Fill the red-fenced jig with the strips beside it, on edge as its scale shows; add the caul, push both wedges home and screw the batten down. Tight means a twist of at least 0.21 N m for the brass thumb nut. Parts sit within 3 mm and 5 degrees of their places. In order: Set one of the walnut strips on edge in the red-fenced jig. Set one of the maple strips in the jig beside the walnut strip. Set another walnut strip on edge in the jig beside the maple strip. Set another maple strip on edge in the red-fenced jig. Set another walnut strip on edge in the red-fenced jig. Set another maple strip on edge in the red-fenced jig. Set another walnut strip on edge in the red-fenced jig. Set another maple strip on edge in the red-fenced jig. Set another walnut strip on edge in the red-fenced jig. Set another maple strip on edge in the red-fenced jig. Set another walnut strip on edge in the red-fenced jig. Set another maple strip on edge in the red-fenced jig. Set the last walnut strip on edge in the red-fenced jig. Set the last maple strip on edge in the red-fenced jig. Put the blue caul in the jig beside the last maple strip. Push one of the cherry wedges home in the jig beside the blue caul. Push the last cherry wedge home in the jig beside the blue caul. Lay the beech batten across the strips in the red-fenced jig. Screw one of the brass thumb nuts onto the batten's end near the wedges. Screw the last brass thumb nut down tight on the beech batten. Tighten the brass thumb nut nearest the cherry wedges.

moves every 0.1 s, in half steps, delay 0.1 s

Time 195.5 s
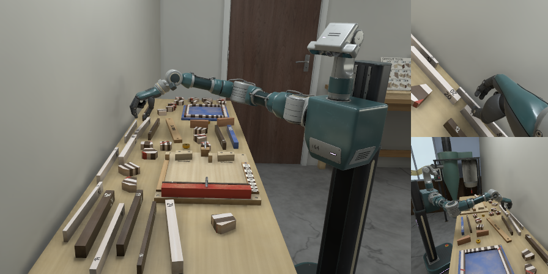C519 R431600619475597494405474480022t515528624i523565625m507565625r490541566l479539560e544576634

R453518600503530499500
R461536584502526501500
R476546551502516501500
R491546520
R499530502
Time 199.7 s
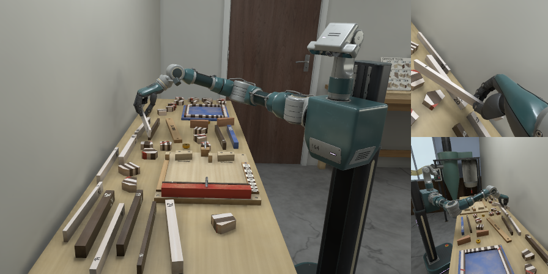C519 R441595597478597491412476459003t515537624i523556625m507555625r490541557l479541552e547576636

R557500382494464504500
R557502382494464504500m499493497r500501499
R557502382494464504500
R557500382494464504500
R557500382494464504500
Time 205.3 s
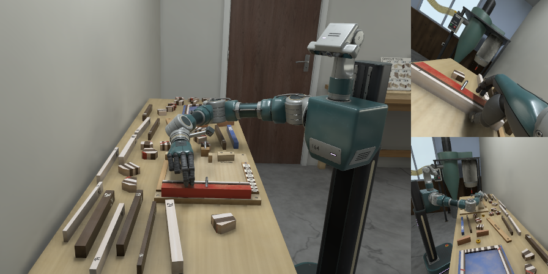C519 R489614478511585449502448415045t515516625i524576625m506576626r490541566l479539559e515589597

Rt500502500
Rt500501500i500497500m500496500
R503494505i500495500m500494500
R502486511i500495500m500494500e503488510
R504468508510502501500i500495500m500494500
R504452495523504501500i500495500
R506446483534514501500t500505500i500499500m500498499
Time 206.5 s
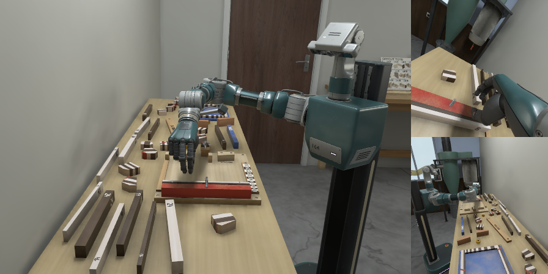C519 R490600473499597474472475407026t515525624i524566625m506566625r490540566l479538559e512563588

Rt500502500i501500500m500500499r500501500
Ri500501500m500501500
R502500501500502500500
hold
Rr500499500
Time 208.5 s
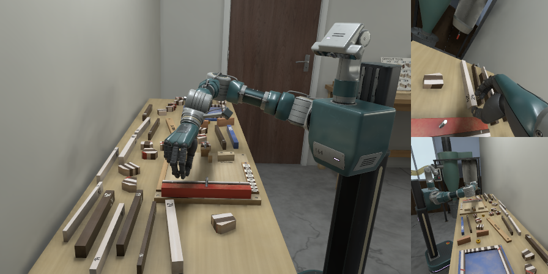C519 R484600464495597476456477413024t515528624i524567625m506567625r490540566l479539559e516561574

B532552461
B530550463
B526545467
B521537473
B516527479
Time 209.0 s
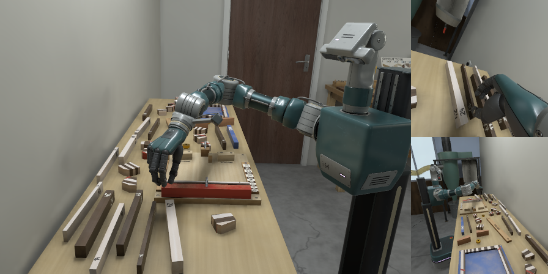C519 R474601452492597477444477420024t515528624i524567625m506567625r490540566l479539559e521561559

B510516487
hold
hold
hold
hold
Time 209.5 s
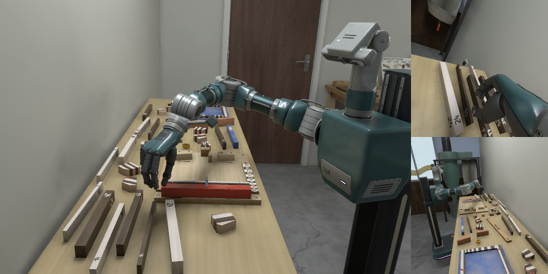C519 R471600451491597477442476422024t515528624i524567625m506567625r490540566l479539559e522561557

hold
hold
hold
hold
R501500490503512499500
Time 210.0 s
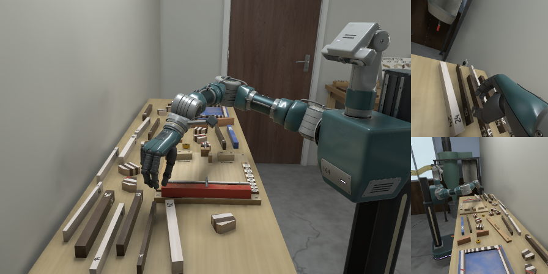C519 R471600451491597477442477422024t515528624i524567625m506567625r490540566l479539559e522561556

R499500478508528496500
R496496467510540495500
R492496461512550496500
R491498459511556493500
R491498459511558491500e481462407
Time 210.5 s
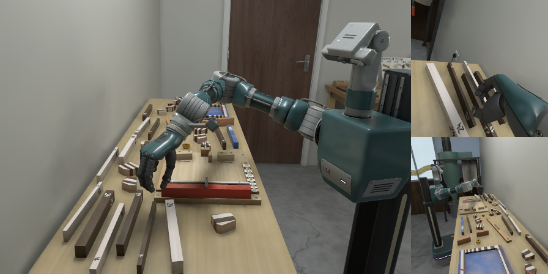C519 R469600444490599488418485444024t515528624i524567625m506567625r490540566l479539559e517553541

R490498461510558489500e485464400
R493500459508556488500e488476399
R492520461508552490500e489494403
R494540468505544491500e489510414
R496550480504528495500
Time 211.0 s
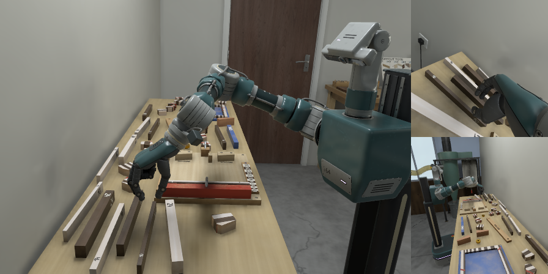C519 R467602435497600499401497488024t515528624i524567625m506567625r490540566l479539559e514547519

R501548492501512496500
R503530499
R503512499
R503502499
hold
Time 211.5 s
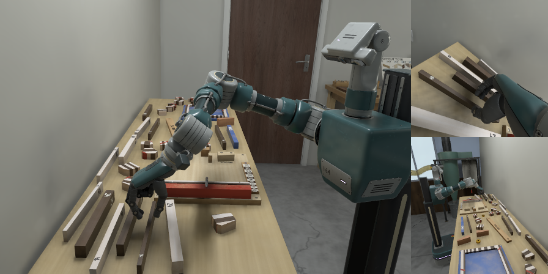C519 R466612433500600500400500501024t515528624i524567625m506567625r490540566l479539559e513552512

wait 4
R501498498
hold
hold
hold
R506512496499500502500t500505500i500496500m500495500
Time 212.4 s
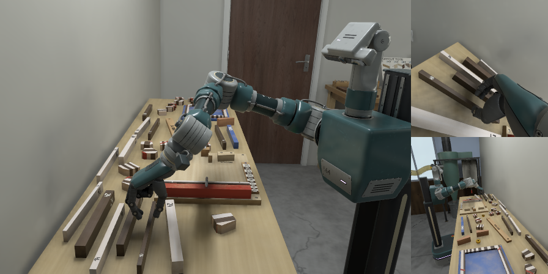C519 R466612432500600500400500501024t515528624i524567625m506567625r490540566l479539559e513552512

R507526492
R504530493499500502500t500505500i500495500m500495500
R503526497t500505500i500495500m500495500
R502516501t500504500i500495500m500495500
R502506501t500504500i500495500m500495500
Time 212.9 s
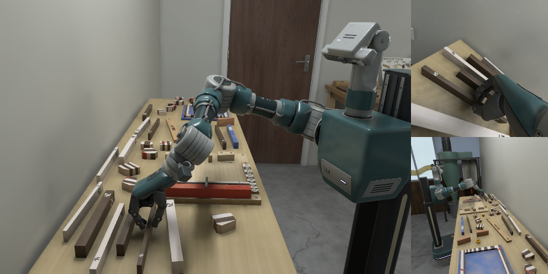C519 R466618431499600500400499501009t515535625i524559625m506559625r490540566l479539559e512555511

Ri500495500m500494500
Rt500500499i500495500m500500499
R503502499t500505498i500499499m500498498
R503500499t501512496i499497498m499496497r500501498l500500498
R503496499t501517494i498495497m499493497r500500497
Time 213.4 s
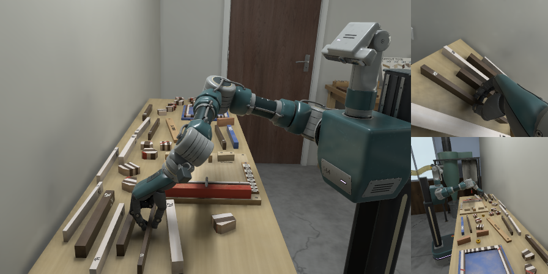C519 R466618432499600500400499501007t515535624i524557626m507557625r490540566l479540559e512555511

R503486499t501515495r500500497l501500497e503488497
R503460499i499493497r500500497
R502432501r500500497l501501498
R506410508501494503500r500500497l500500498
R512402521501484504500e516458539
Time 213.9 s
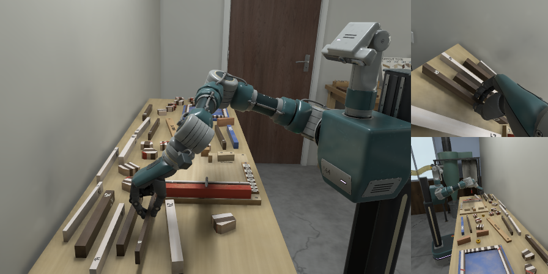C519 R467605432498600500400498499005t515537624i524557625m506557625r490540561l479540555e513549513

R527426545499466510500r500500497l500500498e519468582
R539458566497450514500e521490623
R543484578495444515500r500501497l500501498e526514642
R543496580493442515500e534532642
R543500578493442515500e545544640
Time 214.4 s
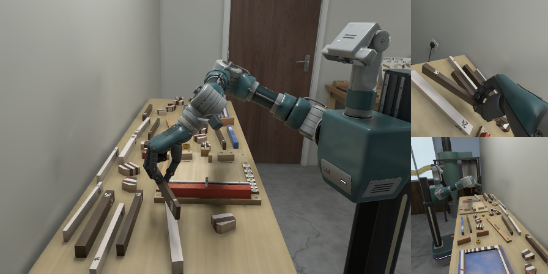C519 R474595448488599495409487462005t515537624i524557625m506557625r490540557l479541552e518545537

R543500578491442514500r499501499l500501499e558552634
R541500577488442511500
R541500579489442509500
R538500576489444509500r500502499
R535500571487448506500
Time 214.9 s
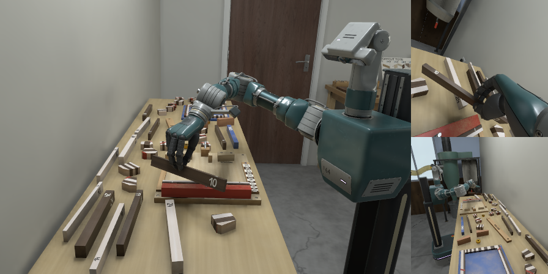C519 R486595471484596476448471420005t515537624i524557625m506557625r490542556l478542551e539562577

R532500568486450504500e561562557
R531500570484448503500e553562543
R532516568485448501500
R531540563485450501500
R524556546487462500500
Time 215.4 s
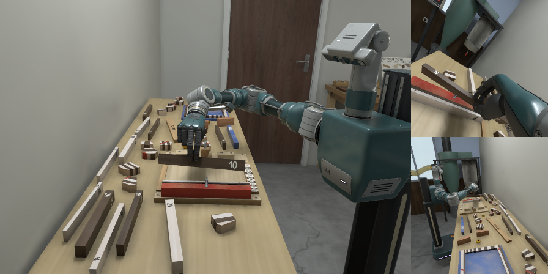C519 R494597488494591460487459410005t515537624i524557625m506557625r490543556l478542551e551574587

R514558522494480498500
R505546504
R503526499
hold
hold
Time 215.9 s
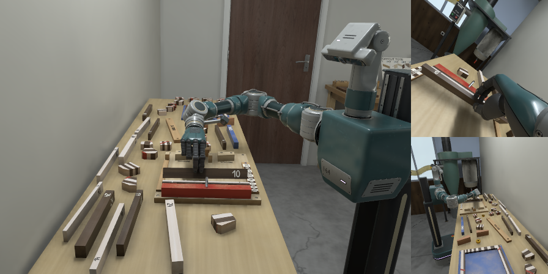C519 R497609492500590456499456410005t515537624i524557625m506557625r490543556l478542551e554578589

hold
R506518489501500503500
R510536478503498505500
R509534480
R504522487
R503510492
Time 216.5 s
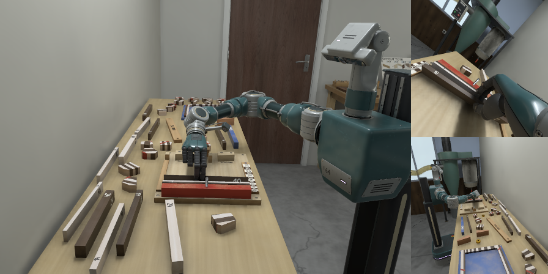C519 R498615489498590457500457410005t515537624i524557625m506557625r490543556l478542551e553579589

hold
hold
R503506499t501507498i499496499m500496499
Rt500499500i500499500m500499500
Ri500501500m500501500
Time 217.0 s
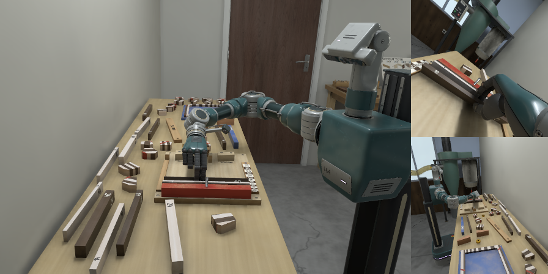C519 R498615489498590456500456410005t515536624i524557625m506557625r490543556l478542551e552579588

R503502499t500499500i500502500m500502500
R503496503496500501500t500499500i500503500m500503500
R503490503489500501500t500498500i500503500m500503500
R501490496485500499500t500492500i500508500m500509500r500498504l501498502
R501494485487500500500t500486500i500514500m500514500r500499504l501498503
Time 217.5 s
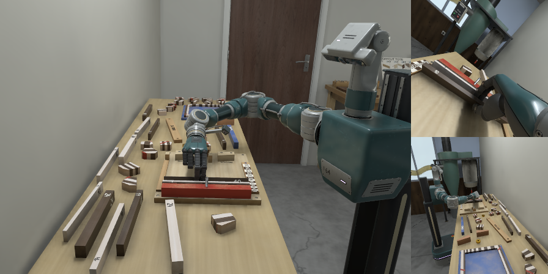C519 R498615489498588453500453412011t515534624i524560625m506560625r490543556l478542551e553580589

R503500473t500486500i500514500m500514500r500498507l500498505
R503504465t500490500i500512501m500511500l500499504
R503504461500500500500i500515502m500512502r500500504
R503506461i501520504m501513503r500500502l501500502
R500508468500500500500i502528506m500502501r500500502
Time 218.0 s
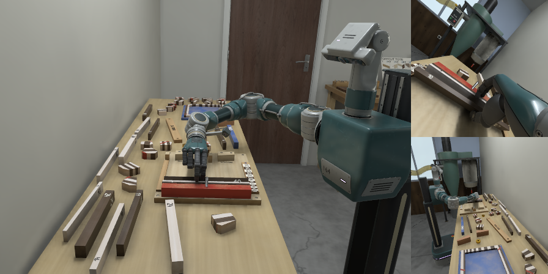C519 R498614485498585448500448415033t515518624i522557620m506575625r490541563l478539557e551581588

R501508473i503536507m500499500l500500502
R500510475i504542507m500498500r500500502
Ri504548507
Ri505553506m500499500
Ri501510500
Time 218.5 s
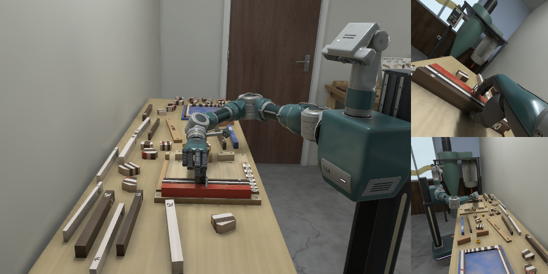C519 R498615480498585448500448415054t515516624i525592626m506577625r490541566l478539559e548581586

Ri499483501
Rt500504500i498477501
hold
Rt500504501
R504498501t500499501i500498500m500495500
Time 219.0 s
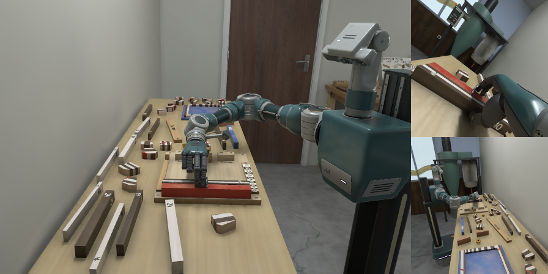C519 R498615480498585448500448415047t515516624i524579626m506577625r490541566l478539559e548581586

R503490510t500498500i500493500m500490500
R501474511506502502500i500489500m500495500e508484507
R499454504520504503500i500494500m500495500
R486444491530510500500t500501500i500497500m500499500
R464446481535522497500t500507499i500499499m500496499r500500499
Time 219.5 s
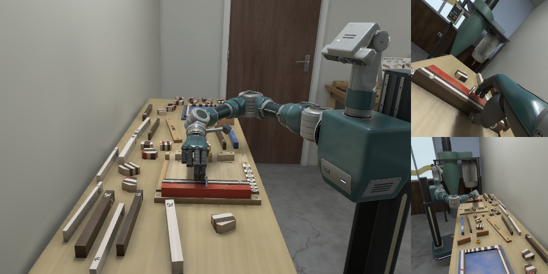C519 R497608482496590456498456410039t515514624i524569626m506568625r490541566l478539559e547576585

R441456476530538498500t500503500i500497500m500498500r500499500
R425474472520550496500t500506500m500499500
R417490472514556496500t500505500e457462460
R413498470512556496500t500505500e456460455
R412500468510556495500t500505500e453460446
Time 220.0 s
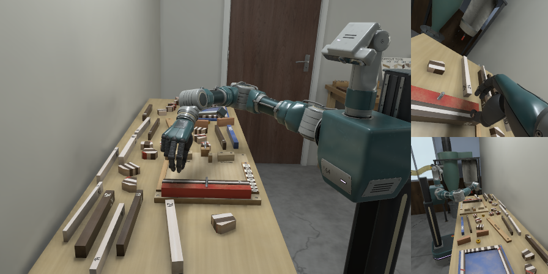C519 R478601476488597480459477412029t515522624i524566626m506566625r490540566l478539559e534565574

R411502470508558494500t500504500
R411500470508558494500t500504499i500498499m500498499r500501499
R411500470507558492500t500501500i500500499m500501500r500501500
R411502470507558492500t500501500i500501500m500501500e451474409
R411504470505556491500e454476400
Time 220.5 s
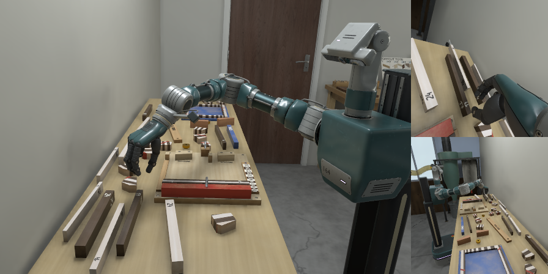C519 R452600469489599494418487444023t515527624i524565625m506566625r490541566l478539559e521556553

R411502470503556491500e457484390
R410502472504558489500e460494376
R414514473504556489500e465508368
R420534473501550490500e473528368
R441550480500538494500
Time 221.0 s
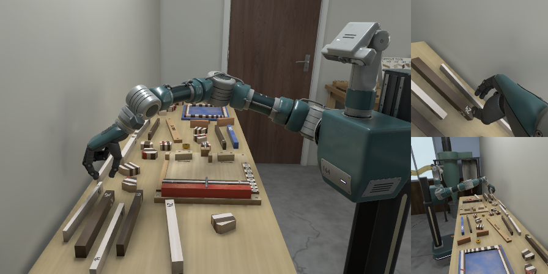C519 R428602462498600501400498492024t515527624i524567625m506567625r490541566l478539559e511556519

R472556490501522496500
R492548497
R502526501
R504510499
hold
